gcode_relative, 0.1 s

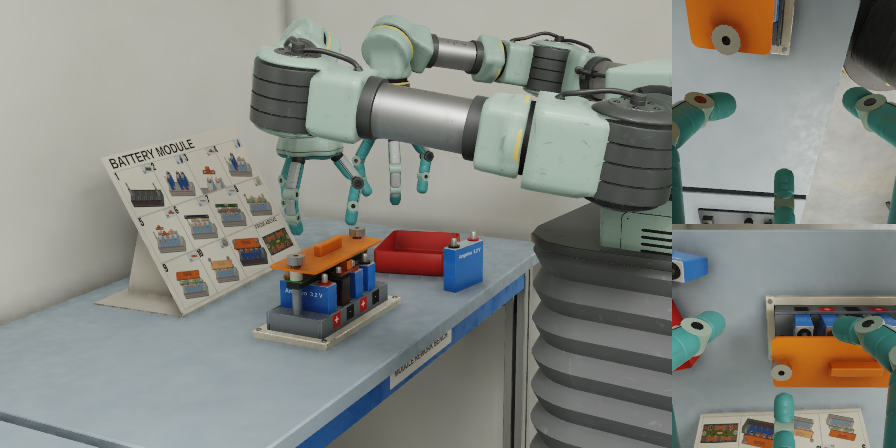R 576 -133 1067, -1 0 -100, 38 93 -1, 86, tips 0 -56 147, 42 24 147, -42 24 147. L 551 113 1072, 0 1 -100, -72 -69 -1, 86, tips 0 56 147, 42 -24 147, -42 -24 147. Base. Camera -327 1184 1392, 60 -77 -23, -79 -61 -2

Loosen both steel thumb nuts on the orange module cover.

T1 G91 G1 X0.1 Y-0.3 Z0.0 A0.0 B0.0 C0.0 S67.3
T1 M100 (thumb) 0.0 2.6 0.0
T1 M100 (index) -2.9 -1.7 0.0
T1 M100 (middle) 2.9 -1.7 0.0
T2 G91 G1 X-0.8 Y-11.5 Z-1.6 A-0.1 B-0.2 C-2.8 S66.2
T2 M100 (thumb) 0.0 -2.3 0.0
T2 M100 (index) -3.0 1.6 0.0
T2 M100 (middle) 3.5 1.8 0.0
